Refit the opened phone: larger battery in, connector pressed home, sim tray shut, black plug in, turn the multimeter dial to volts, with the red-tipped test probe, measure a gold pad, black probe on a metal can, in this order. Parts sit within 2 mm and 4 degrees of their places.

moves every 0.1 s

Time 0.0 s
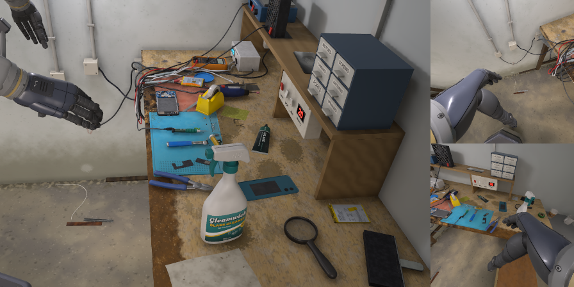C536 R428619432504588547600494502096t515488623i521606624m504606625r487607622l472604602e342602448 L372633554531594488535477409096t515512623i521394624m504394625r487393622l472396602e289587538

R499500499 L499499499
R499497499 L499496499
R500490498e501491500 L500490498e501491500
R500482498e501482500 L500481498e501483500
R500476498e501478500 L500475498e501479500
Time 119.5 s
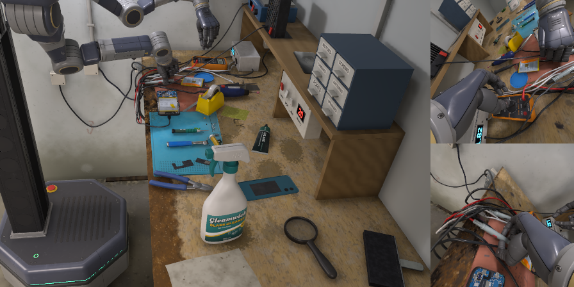C536 R465687599518598501495500600003t517533606i518559609m507543574r490540566l479539559e392639541 L500661639503600495453506588015t515469625i524438626m506439626r490460566l479461559e426630630

R499503497t505526483i506476481m500500497l500500497
Rt505526483i506476481m500500497r500500497
Rm500500497r500500497l501500498
Rm500500497r500500497l501501498
R499501498i506475481m500500497r500500497l501501498
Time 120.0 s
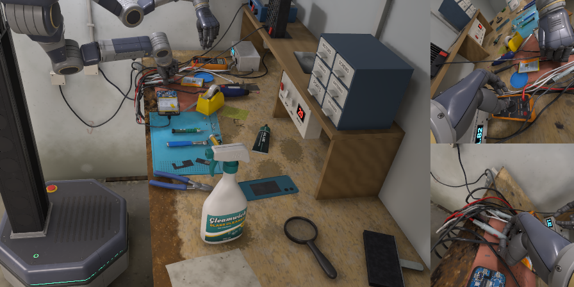C536 R465687599517598501495500600000t517538604i519558607m507544568r490540561l479540555e392639541 L500661639503600495453506588015t515469625i524438626m506439626r490460566l479461559e426630630

R499502498m500500497r500500497l500500498
Rm500500497l500500498
Rm500500497r500501497l500500498
hold
Rm500501498l500501498
hold
Rm500501498r499501499
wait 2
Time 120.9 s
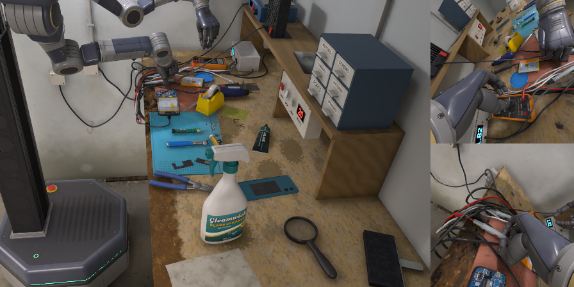C536 R465687599517598501495500600000t517538604i519558607m507545563r490541556l478541551e392639541 L500661639503600495453506588015t515469625i524438626m506439626r490460566l479461559e426630630

Rr500502499l500501500 Lt500501500i500498500m500500499
Lt499510501i499487502m500506494
Lt499525502i496472502m499518476
Lt500537500i493463499m500515462
Lt501534497i494469496m500508460
Li495483496m501502475
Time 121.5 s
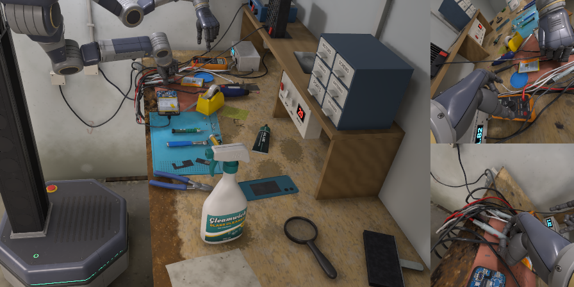C536 R465687599517598501495500600000t517538604i519558607m507545562r490543556l478542551e392639541 L500661639503600495453506588060t515503626i518400626m506456587r490460566l479461559e426630630

hold
Lm500501495
hold
R499501498 L496500497t500492501i500508501m500499498
R499500498 L490501494501500499500t500489501i500511501
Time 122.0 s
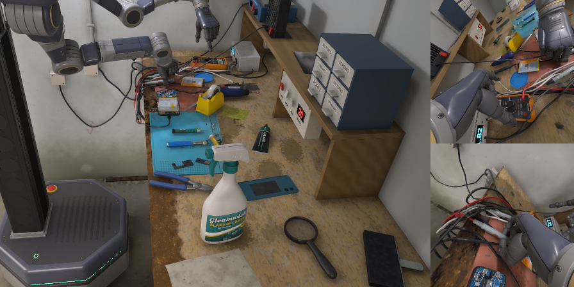C536 R465687599517598501495500600000t517538604i519558607m507545562r490543556l478542551e392639541 L499661639503600495453506588071t515512623i515395624m506457575r490460566l479461559e425631630

R499497499 L482504490502500498500t500486501i500514500
R499495499501500500500 L473508484502499498500t500489497i500514491
R499493499505499500500 L466510479503499498500t500489490i500514484
R499494499510499500500 L463511477503499497500t500487483i500511484
R500495498513498501500 L462511477503499497500i501510491
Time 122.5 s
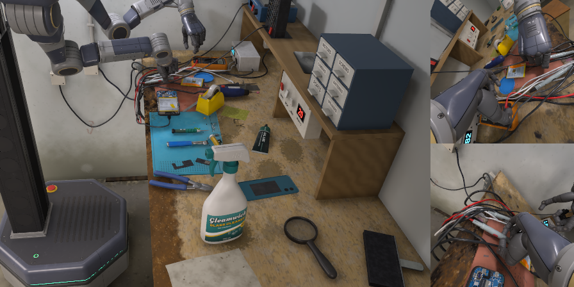C536 R465685599517598508494493600000t517538604i519558607m507545562r490543556l478542551e391640540 L485665630507600500452503588035t516489616i516421610m506456574r490460566l479461559e412647622

R501496498516497502500 L462511477503499497500t501489491i502511497
R501497498518497502500 L463511478503499498500t501489497i501511500
R501497498519498501500e502505495 L465511479503499498500t501490499
R501497498518498501500 L471509482503500498500t501491499i501505500
R500498498517497501500 L479506487i501504500
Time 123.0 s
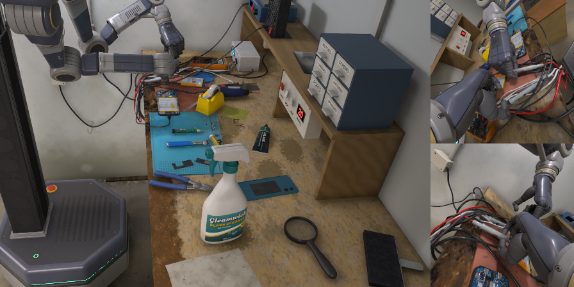C536 R466683600512591540490461592000t517538604i519558607m507545562r490543556l478542551e392643537 L467671619512599506450501587014t517474607i517434608m506456574r490460566l479461559e394658608

R500499498514498501500 L488503493501500500500t500496500
R500499499510499501500 L495501497t500501500
R500499499506499501500 Lt500499500
Lt500501499i500502499
Lt501495498i501507497m500500498r500500498l500499499
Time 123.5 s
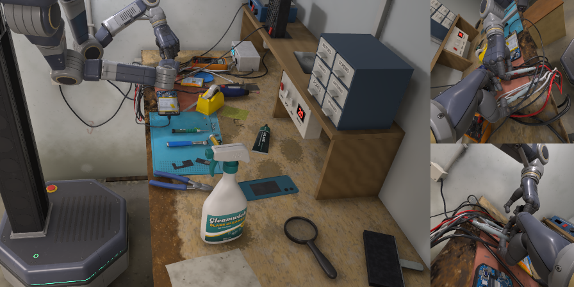C536 R466683600510583554489447584000t517538604i519558607m507545562r490543556l478542551e394644535 L464673617512599507450500587009t517470606i518437608m506456574r490460566l479461559e391659605

R499499499 Lt500499500i499500500m501500500r500500501l500500501
Li499498501m500500501r500500501l500500501
Lm500500501l500500501
Li500499500
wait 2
L499503499
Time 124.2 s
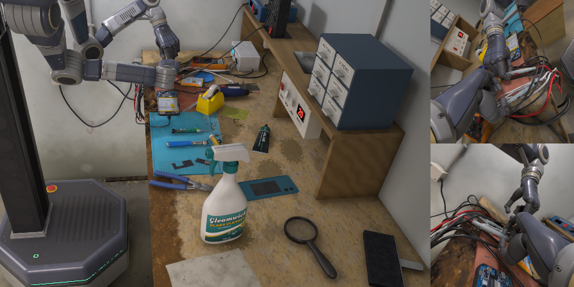C536 R466683600510584554489447584000t517538604i519558607m507545562r490543556l478542551e394644535 L464673617512599507450500587007t517469606i518437608m506456574r490460566l479461560e391659605

L499508499
L499515499
L499520499
L500522499
L500520499
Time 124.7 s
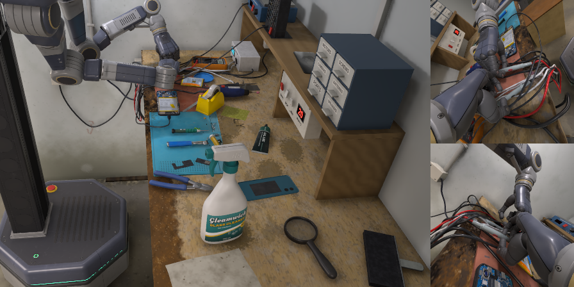C536 R466683600510584554489447584000t517538604i519558607m507545562r490543556l478542551e394644535 L464681617512599507450500587007t517469606i518437608m506456574r490460566l479461560e388660602

L499517498
L498514498
L498511498
Rt505524483i506474480 L498508497
L497506498i500499501
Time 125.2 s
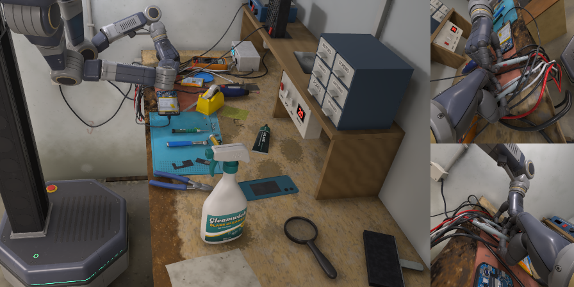C536 R466683600510583554488447584000t517538604i519558608m507545562r490543556l478542551e394645535 L464687617513599506450501587007t517469606i518438606m506456574r490460566l479461560e387660601

L497506498501500500500
Li499499502
Li499498503
hold
Li499498504
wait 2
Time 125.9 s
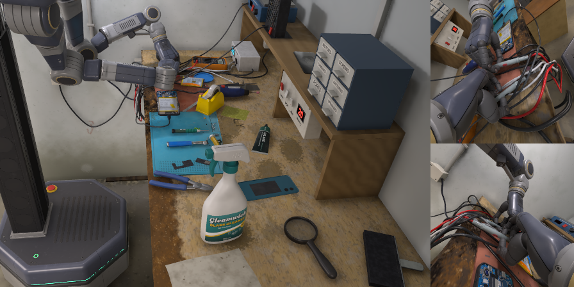C536 R466683600510583555488447584000t517538604i519558608m507545562r490543556l478542551e394645535 L464687617513599506449502586007t517469606i518438607m506456574r490460566l479461560e387660601

Lt500496501i500502503
L498505498t500495500i500504501
hold
L497505498i500499501
Lt500498500i500498501
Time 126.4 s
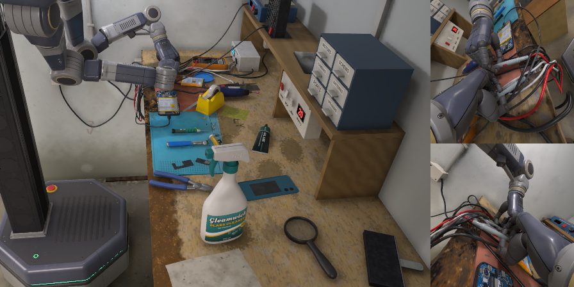C536 R466683600510583555489446584000t517538604i519558608m507545562r490543556l478542551e394645535 L464687617513599506449502586002t517465606i518439607m506456574r490460566l479461560e387660601

hold
Lt501498498i501504499r500500499
Lt502487491i503514493m500500497r500500497l500500498
Lt504478484i505523486l501500497
Lt503480486m500500497r500500497
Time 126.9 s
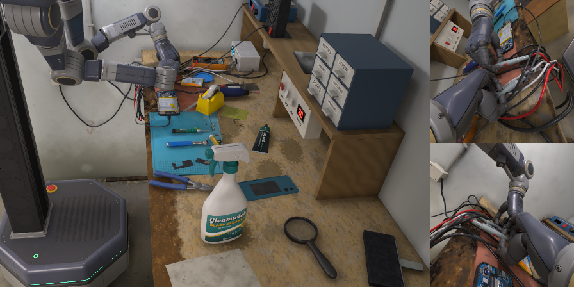C536 R466683600510583555489446584000t517538604i519558608m507545562r490543556l478542551e394645535 L465687617513599506449501586000t518463605i519439606m506456572r490459564l479461558e387660601

Lt503479485m500500497r500500497l501499497
L496505499t503478484i505523486m500500497
Lt503477483m500500497r500500497l500500498
Lt503477482i505524485m500500497r499500497l500500498
L497506499t503476481m500500497l500500498
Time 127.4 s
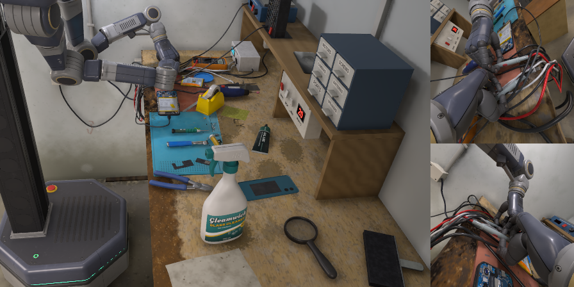C536 R466683599510583555489446584000t517538604i519558608m507545562r490543556l478542551e394645535 L464687617513599506450502586000t518463606i518439606m506456567r490460560l479460555e387660601

Li506525484m500500497r500499497l500499498
Lt504475480m500500497r500499498l500499498
hold
hold
Li506526483m500499499r500499499l500499499
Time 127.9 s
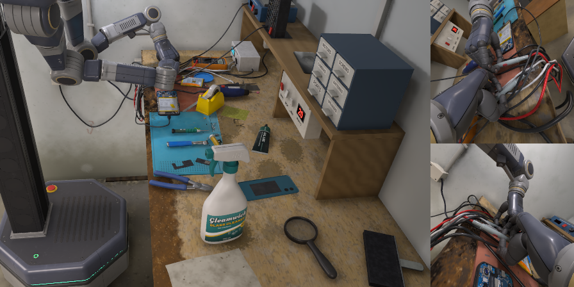C536 R466683599510583555489446584000t517538604i519558608m507545562r490543556l478542551e394645535 L464687617513599506450502586000t519462606i518439606m506456564r490459557l478459552e387660601

hold
hold
L496504499
L496503499
L496501498
